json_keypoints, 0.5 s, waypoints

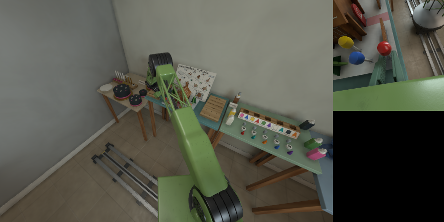R 899 140 877, -42 -57 -70, -81 59 0, 16. Base. Camera 21 189 1632, 70 -5 -71, -7 -100 0
{"arm": {"points": [949.7, 208.6, 961.4, 913.2, 128.9, 877.5, 884.2, 150.3, 877.5]}, "base": [0.0, 0.0, 0.000]}

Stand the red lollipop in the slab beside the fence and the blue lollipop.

{"arm": {"points": [966.7, 233.3, 994.1, 933.1, 154.4, 908.2, 903.2, 174.4, 909.1]}, "base": [0.1, 0.2, 0.000]}
